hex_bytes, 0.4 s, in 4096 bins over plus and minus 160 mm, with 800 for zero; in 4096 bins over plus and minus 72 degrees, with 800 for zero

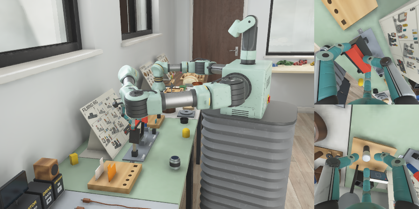R 0 539 1742, -1 100 0, -47 -1 -88, 43, tips 0 -30 147, 25 15 147, -25 14 147. L -138 480 1234, 0 100 -1, -98 0 22, 55, tips 0 -2 141, 47 -22 146, -47 -22 147. Base. Camera 670, -1 30 95, 100 2 0

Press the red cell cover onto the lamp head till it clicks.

800800800800800800B22800800800800800800800800800800807823800800800B848008008007F47FC7FE800800800800800800
